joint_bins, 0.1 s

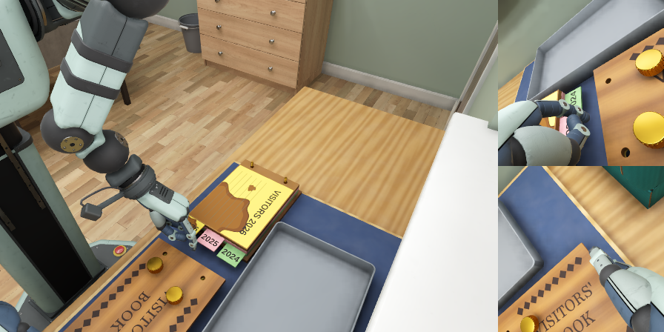R joints 108 54 44 130 19 20 54, 429 -102 132, 23 91 -34, 37 -41 -83, 22, tips 47 87 62, 22 121 81, 3 123 92, -15 113 90. L joints 110 -8 42 125 67 28 68, 390 86 60, -1 -9 -100, -89 -46 5, 0, tips 27 -66 80, 30 -83 104, 4 -34 54, -8 -31 49. Torso joints 732. Base. Camera 717 -154 595, -40 61 -68, 84 55 1

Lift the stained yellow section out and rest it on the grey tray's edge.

131 113 134 128 134 129 148 79 128 128 128 128 128 128 128 130 126 127 130 127 134 139 124 137 125 132 122 0 128 128 128 128 127 127 128 128 128 128 128 128 128 128 128 128
